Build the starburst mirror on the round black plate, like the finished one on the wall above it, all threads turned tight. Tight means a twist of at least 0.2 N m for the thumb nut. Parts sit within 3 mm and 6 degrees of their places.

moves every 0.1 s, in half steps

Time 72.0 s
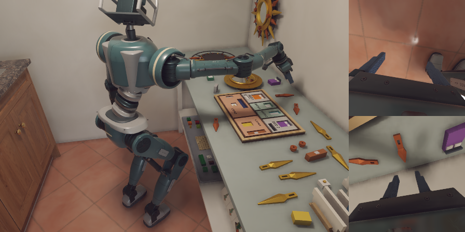C533 R652658567551586502495500600043e570610514 L394810625500600500572500431110e394680621

R500544496498502524500
R500566496498502522500
R500582496498500514500
R500582498
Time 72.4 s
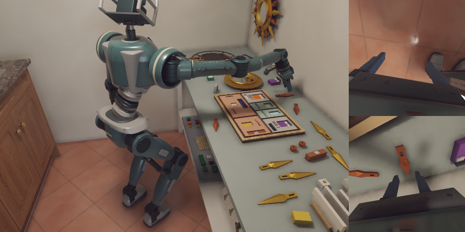C533 R652672566539592501496500600043e569615523 L394810625500600500572500431110e394680621

R500562500
R500540500
R500518500
hold
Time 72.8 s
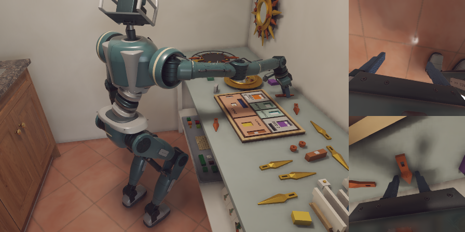C533 R652679566539592501496500600043e569619525 L394810625500600500572500431110e394680621

hold
R500500500500500500476
hold
hold
hold
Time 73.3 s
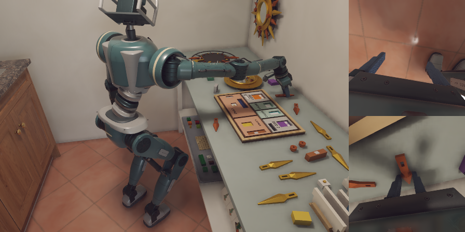C533 R652679566539592501496500600029e569619525 L394810625500600500572500431110e394680621

hold
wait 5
R500500498
hold
hold
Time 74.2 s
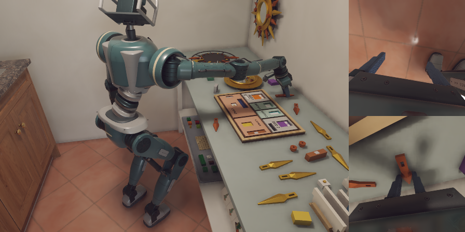C533 R652679566539592501496500600028e569619525 L394810625500600500572500431110e394680621

hold
R500486500
R500466500
R500436500
R500416500
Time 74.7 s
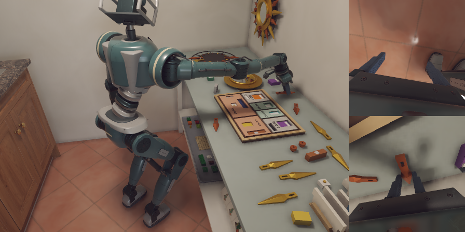C533 R652673566539592501496500600028e569616523 L394810625500600500572500431110e394680621

R494412504500498500500
R482424516500492500500
R462452536500482500500
R446478553500476500500
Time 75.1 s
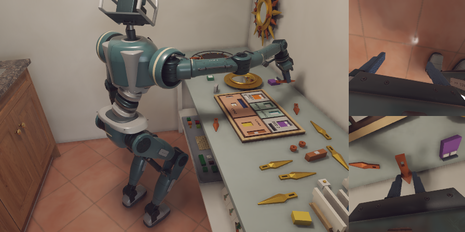C533 R649657570539592504490500599028e570609519 L394810625500600500572500431110e394680621

R448494550500478502500
R462498536502482502500
R480500520
R492502506
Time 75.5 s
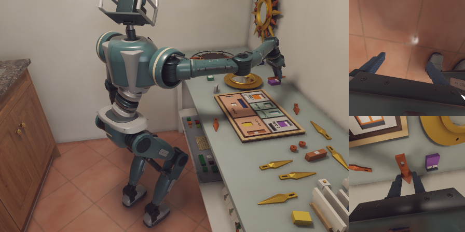C533 R641656578538592509477500597028e570609517 L394810625500600500572500431110e394680621

R498502500500500500500
hold
hold
hold
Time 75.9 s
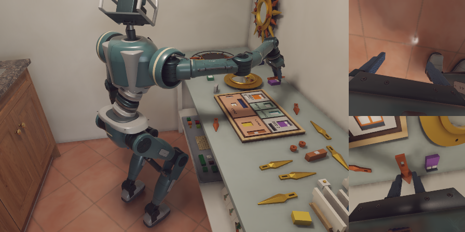C533 R640657578538592509477500597028e570610516 L394810625500600500572500431110e394680621

B503504507
B509511519
B516520532
B520527541
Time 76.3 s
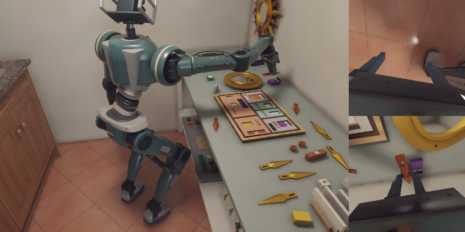C533 R637657597537592512471499596028e571610528 L388810629500600500576500435110e389680624

B523532547
B523533549
B522531546
B519526539
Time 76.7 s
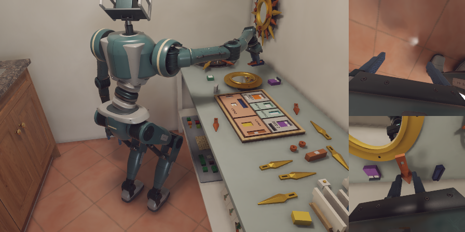C533 R624657639535592516458500591028e568610562 L373810636500600500584500446110e375680632

B514519529
B508510517
B506504510
B513505518
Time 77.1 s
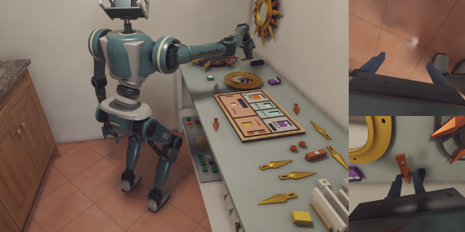C533 R619656654534592518454499589028e566610576 L368810638500600500587500451110e369680635

B527512536
B540519552
B546522560
R500500502 B545521559
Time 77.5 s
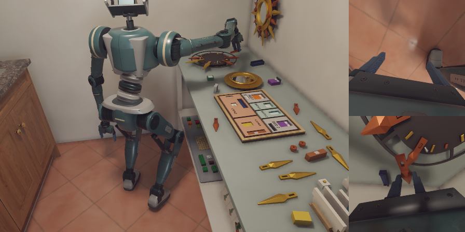C533 R605657699531592523441500581028e565610609 L359810645500600500593500464110e362680641

B537518550
B525512533
hold
hold
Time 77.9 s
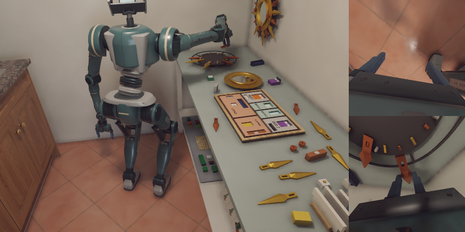C533 R594657722529592525435500576028e561609636 L354810649500600500596500472110e356680646

hold
hold
hold
hold
R500500500
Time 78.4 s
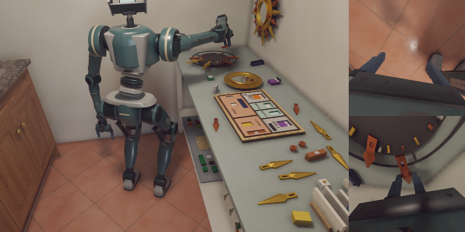C533 R595657721529592526435500576028e561610634 L355810648500600500596500472110e356680645

R496508502500498498500
R492520502498498498500
R492538500498498496500
R494550502
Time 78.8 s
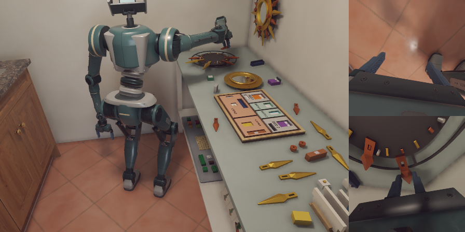C533 R594661721531592525434501575028e561611634 L355810648500600500596500472110e356680645

R496548500498500498500
R498532500
R500516500
R500504500
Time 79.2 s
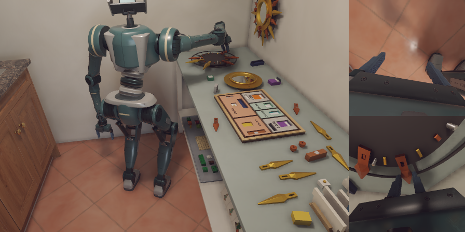C533 R593668721531592524434503575028e560614635 L355810648500600500596500472110e356680645

hold
hold
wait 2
R500500500
R500502500500498502500
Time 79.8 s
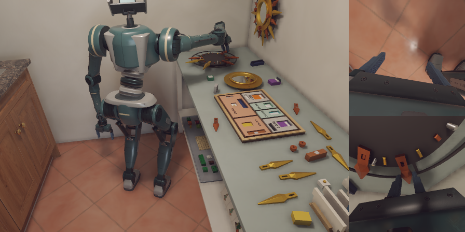C533 R593668721531592524434503575028e561614635 L355810648500600500596500472110e356680645

R500508500
R502512500
R500512500
R500510500498500500510
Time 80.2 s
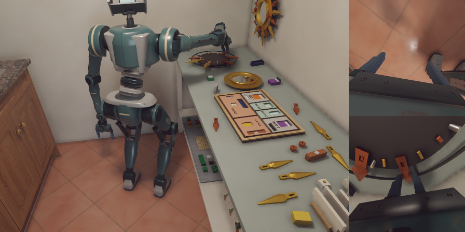C533 R593670721530592525433502574028e560615635 L354810648500600500596500472110e356680645

hold
hold
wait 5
R500500498
hold
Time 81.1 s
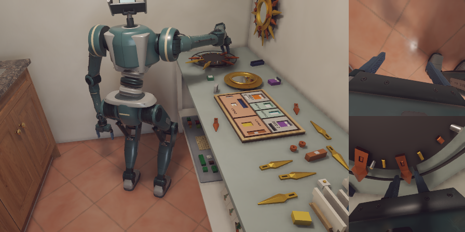C533 R593671721530592524433503574039e560615635 L355810648500600500596500472110e356680645

hold
hold
R498486500
R500468500
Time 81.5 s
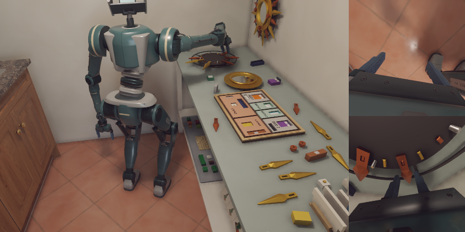C533 R593669721530592524433503574039e560615635 L355810648500600500596500472110e356680645

R504446494
R508436482498498500505
R520450454496494502500
R533474426492492504500
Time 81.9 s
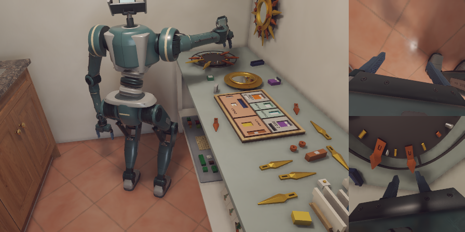C533 R596658714529593523431503572044e563610631 L354810648500600500596500472110e356680645

R547492400490490506500
R549498390490488506500
R551502384490486506500
R551502384488486506500
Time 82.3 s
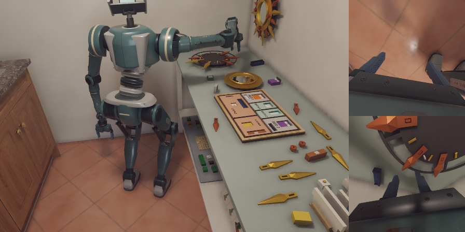C533 R606658691523596519425505566044e570610612 L355810648500600500596500472110e356680645

R553502384488486506500
R551502384488486508500
R553502384490486508500
R553502384490486508500
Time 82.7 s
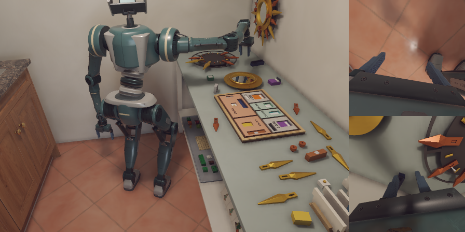C533 R617658667516598513418506557044e572610596 L355810648500600500596500472110e356680645

R553502384490486506500
R551500386490486506500
R551500384490486508500
R553500384490486508500
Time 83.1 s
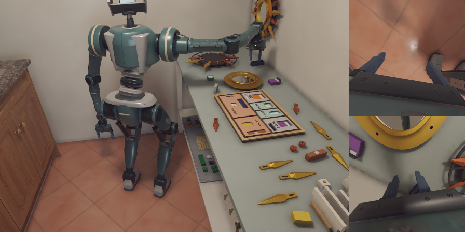C533 R627658642509599508412504548044e572610584 L355810648500600500596500472110e356680645

R553500384490484508500
R551500386490484508500
R549502388490486508500
R547502394492488506500
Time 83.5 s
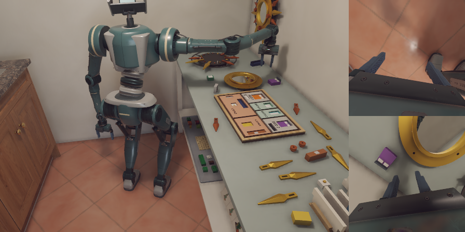C533 R637658618502600503408501538044e571610580 L355810648500600500596500472110e356680645

R535500420494490504500
R524500448496492502500
R512500478
R504500494498498500500
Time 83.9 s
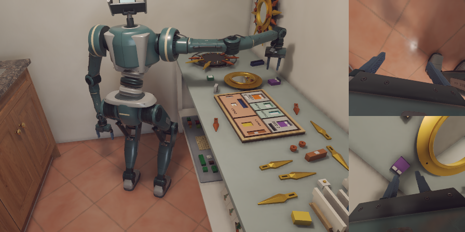C533 R641658608500600501406500534044e571609582 L355810648500600500596500472110e356680645

hold
hold
B499500500
B494498500
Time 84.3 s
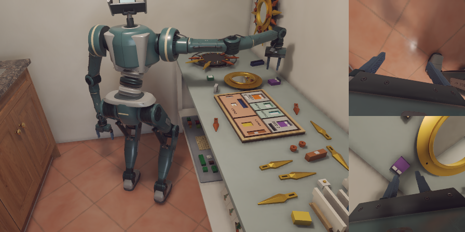C533 R641658608500600500406500534044e571609582 L354810648500600500596500472110e356680645

B485493500
B475488500
B465484500
B456481500
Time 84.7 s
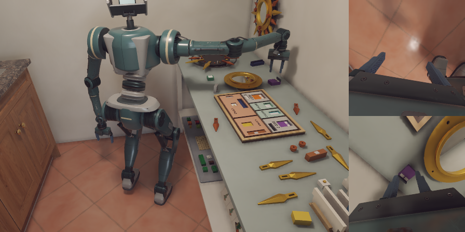C533 R643658596500600500406500534044e573609572 L356810636500600500596500472110e358680635

B448477500
B443474499
B439473499
B437472500
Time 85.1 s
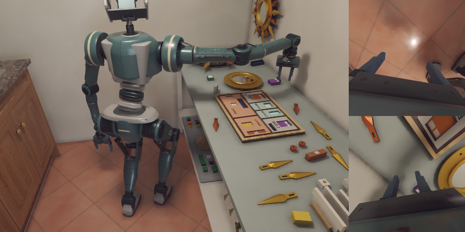C533 R647658569500600500406500534044e576609547 L360810609500600500596500472110e361680610

B437472500
B440473500
B444475500
B450478500
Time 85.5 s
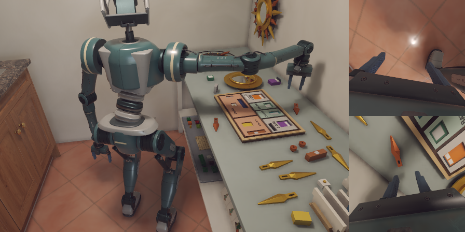C533 R650658542500600500406500534044e580609519 L363810582500600500596500472110e365680582

B457481500
B465484500
B475489500
B485494500
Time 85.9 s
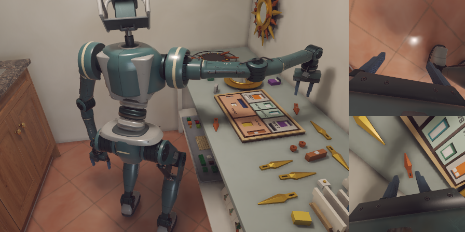C533 R652658527500600501406500534044e582609502 L365810568500600500596500472110e367680565

hold
hold
hold
hold
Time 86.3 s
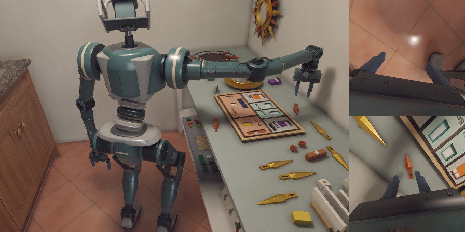C533 R652658527500600500406500534044e582609501 L365810567500600500596500472110e367680564

hold
hold
R498512504
R496526508500498502500
R496548508
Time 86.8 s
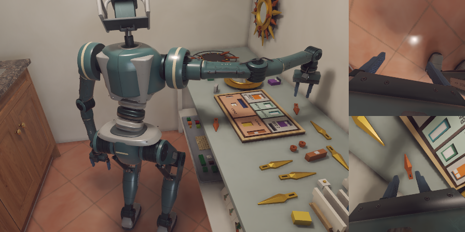C533 R652660528500600500406500534044e582610501 L365810567500600500596500472110e367680564

R496568508
R498578502
R498576500500498500500
R500556500
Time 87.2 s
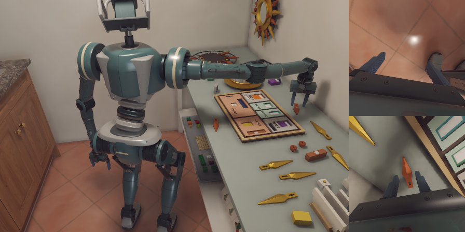C533 R651675529499600500405499533044e582613502 L365810567500600500596500472110e367680564

R500536500
R500516500
hold
hold
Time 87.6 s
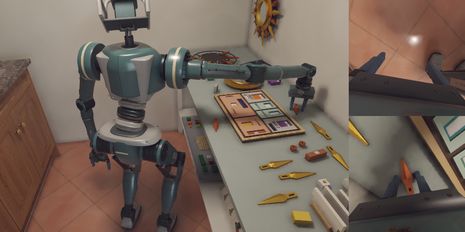C533 R651680529500600500405500532044e582614502 L365810567500600500596500472110e367680564

R500500500500500500475
hold
hold
hold
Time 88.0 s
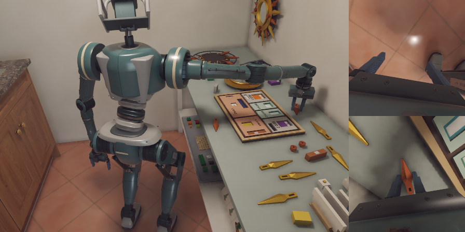C533 R651680529500600500405500532029e582614502 L365810567500600500596500472110e367680564

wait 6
R500500502
R500500504
hold
hold
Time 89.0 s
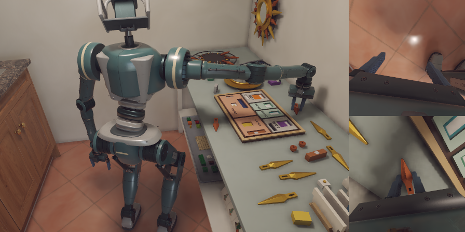C533 R651680529500600500405500532028e582614503 L365810567500600500596500472110e367680564

hold
R500486500
R500466500
R500436498
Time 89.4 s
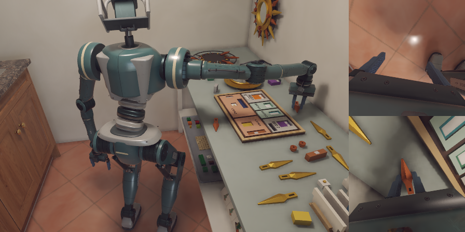C533 R651675529500600500405500532028e582613502 L365810567500600500596500472110e367680564

R500416500
R494414506500502500500
R484426518
R464452540500506500500
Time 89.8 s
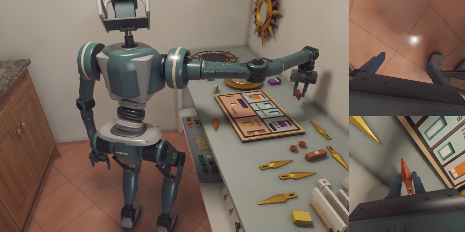C533 R649659532500600500406500533028e582610500 L365810567500600500596500472110e367680564

R443478565500508500500
R427494583500510502500
R419500591500510502500
R415500593500512502500
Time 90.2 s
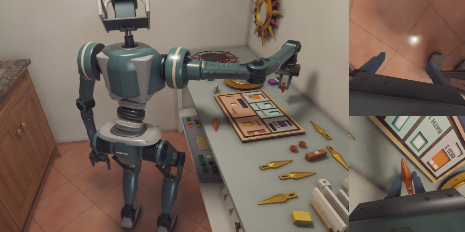C533 R634658549500600500408500540028e581610496 L365810567500600500596500472110e367680564

R415500593500512502500
R417500595500512502500
R417500597502512500500
R417500595502512500500
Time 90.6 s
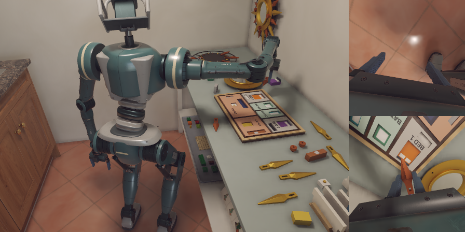C533 R617657569500600500412500548028e582610502 L365810567500600500596500472110e367680564

R417500593500512500500e506500552
R417500593500512502500e505500562
R417498595500512502500e503502568
R417500593500512500500e497502574
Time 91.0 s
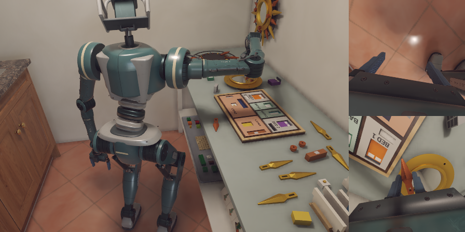C533 R599657589500600500417500555028e583611514 L365810567500600500596500472110e367680564

R417500593500512500500
R417500593502512500500
R419500593502512500500
R419500593500512500500
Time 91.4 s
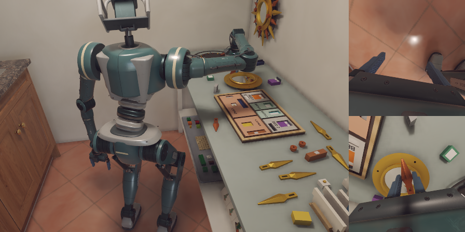C533 R582658608500600500422500562028e580612532 L365810567500600500596500472110e367680564

R417498595500512500500
R417498595500512500500
R417500593502512500500
R417500593502512500500
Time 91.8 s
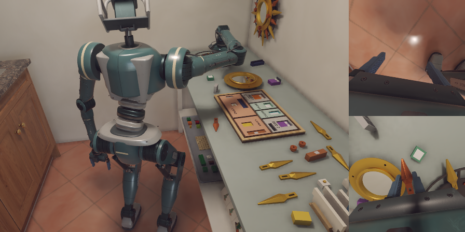C533 R565658628500600500428500569028e572612552 L365810567500600500596500472110e367680564

R419500593500512500500
R421498591500512500500
R425500585502510500500
R443500565502508500500
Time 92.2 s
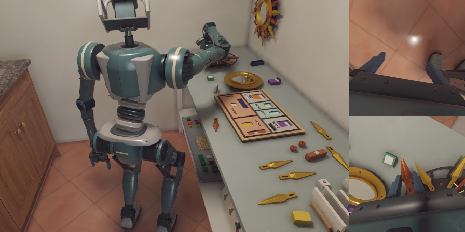C533 R549658647500600500434500575028e556611571 L365810567500600500596500472110e367680564

R464500540
R484498518
hold
hold
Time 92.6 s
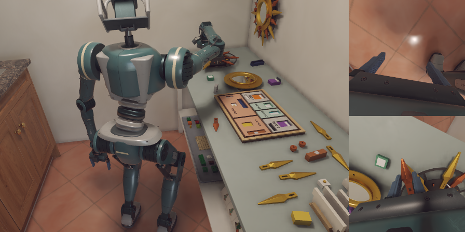C533 R546657650500600500434500576028e550610576 L365810567500600500596500472110e367680564

R502500500
hold
B502501500
B509504500
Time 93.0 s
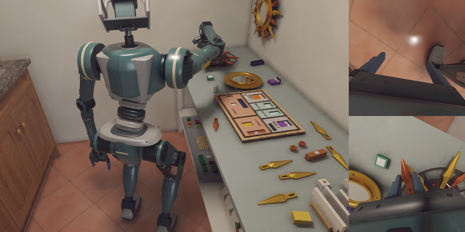C533 R546657651500600500434500576028e550610576 L365810568500600500596500472110e367680564

B523509501
B537515501
B546518501
B545518501
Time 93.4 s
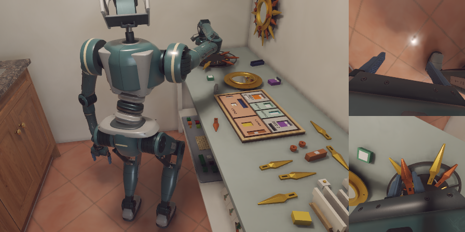C533 R544658668500600500434500575028e548610590 L363810584500600500596500472110e366680578

B536515502
B521509501
hold
hold
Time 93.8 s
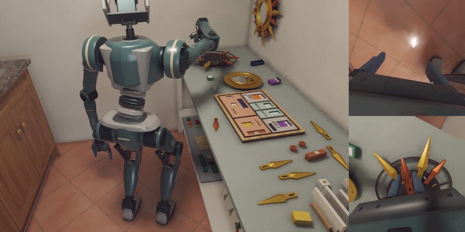C533 R543658676500600500434500575028e547610602 L362810592500600500596500472110e364680590

hold
hold
hold
hold
R496508498
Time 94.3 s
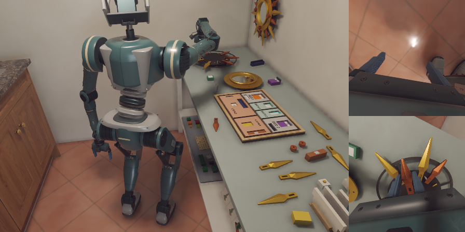C533 R543658676500600500434500575028e547610601 L362810592500600500596500472110e364680589

R494520498498500498500
R494540498
R494554498498498500500
R496550498
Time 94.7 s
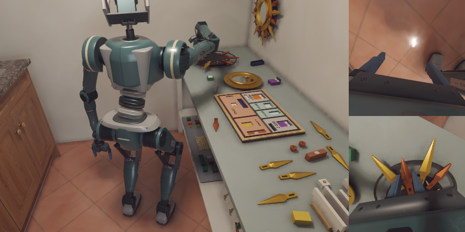C533 R541665675500600499434501575028e547614602 L362810592500600500596500472110e364680589

R500534500
R500516500
R500506500
hold
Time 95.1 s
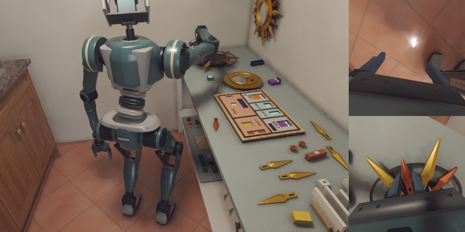C533 R541670675500600499433501575028e547616601 L362810592500600500596500472110e364680589

hold
hold
hold
R500500498
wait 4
R500500500498502498500
